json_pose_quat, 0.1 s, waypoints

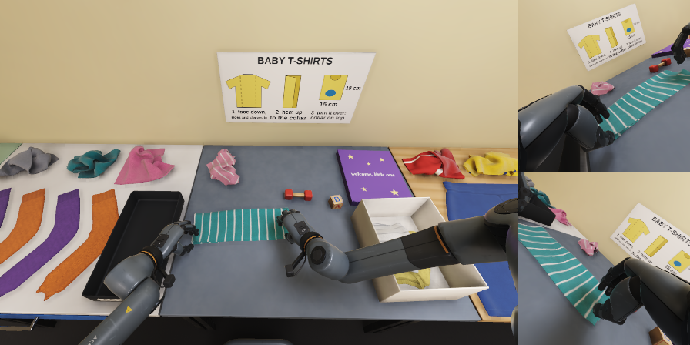R 476 -87 58, 35 13 -93, 86 34 38, 25, tips 17 26 124, 25 67 124, 6 67 124, -14 67 121. L 439 217 56, 32 -31 -90, -92 14 -37, 25, tips 17 -26 124, 25 -67 125, 6 -67 125, -14 -67 121. Base. Head 0 49. Camera 128 0 738, 66 0 -75, 0 -100 0
{"right": {"position": [0.476, -0.087, 0.058], "rotation": [0.110, 0.554, 0.810, 0.158], "gripper": 0.025, "thumb": [0.017, 0.026, 0.124], "index": [0.025, 0.067, 0.124], "middle": [0.006, 0.067, 0.124], "ring": [-0.014, 0.067, 0.121]}, "left": {"position": [0.439, 0.217, 0.056], "rotation": [0.024, -0.617, 0.753, -0.228], "gripper": 0.025, "thumb": [0.017, -0.026, 0.124], "index": [0.025, -0.067, 0.125], "middle": [0.006, -0.067, 0.125], "ring": [-0.014, -0.067, 0.121]}, "base": [0.000, 0.000, 0.000], "head": [0.002, 0.850]}

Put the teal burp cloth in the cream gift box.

{"right": {"position": [0.476, -0.077, 0.088], "rotation": [0.090, 0.485, 0.859, 0.138], "gripper": 0.029, "thumb": [0.017, 0.024, 0.124], "index": [0.025, 0.069, 0.124], "middle": [0.006, 0.070, 0.124], "ring": [-0.014, 0.070, 0.121]}, "left": {"position": [0.434, 0.217, 0.091], "rotation": [0.020, -0.618, 0.753, -0.225], "gripper": 0.024, "ring": [-0.014, -0.068, 0.121]}, "head": [-0.012, 0.854]}
